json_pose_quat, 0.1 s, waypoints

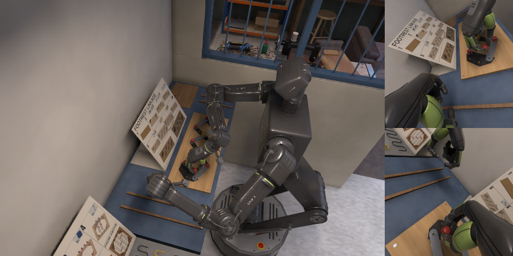R 374 172 887, -1 0 -100, 95 30 -1, 9, tips 15 34 124, 24 58 125, 6 59 125, -10 42 56, -22 42 51. L 489 341 920, 0 0 -100, -38 93 0, 18, tips 17 -24 106, 17 -70 108, 6 -43 74, -10 -40 66, -21 -39 60. Base. Camera 270 936 1950, 12 -69 -71, -98 -21 4
{"right": {"position": [0.374, 0.172, 0.887], "rotation": [0.001, -0.590, -0.807, 0.003], "gripper": 0.009, "thumb": [0.015, 0.034, 0.124], "index": [0.024, 0.058, 0.125], "middle": [0.006, 0.059, 0.125], "ring": [-0.010, 0.042, 0.056], "little": [-0.022, 0.042, 0.051]}, "left": {"position": [0.489, 0.341, 0.920], "rotation": [0.002, 0.192, -0.981, 0.000], "gripper": 0.018, "thumb": [0.017, -0.024, 0.106], "index": [0.017, -0.070, 0.108], "middle": [0.006, -0.043, 0.074], "ring": [-0.010, -0.040, 0.066], "little": [-0.021, -0.039, 0.060]}, "base": [0.000, 0.000, 0.000]}

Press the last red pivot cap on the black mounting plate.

{"right": {"position": [0.372, 0.176, 0.858], "rotation": [0.000, -0.589, -0.808, 0.001], "gripper": 0.000, "thumb": [0.016, 0.046, 0.120], "index": [0.023, 0.051, 0.123], "middle": [0.006, 0.055, 0.123], "ring": [-0.011, 0.042, 0.057]}, "left": {"position": [0.490, 0.339, 0.920], "rotation": [0.005, 0.193, -0.981, 0.000], "gripper": 0.019, "thumb": [0.016, -0.023, 0.106], "index": [0.017, -0.071, 0.108], "ring": [-0.010, -0.040, 0.065], "little": [-0.022, -0.040, 0.059]}}
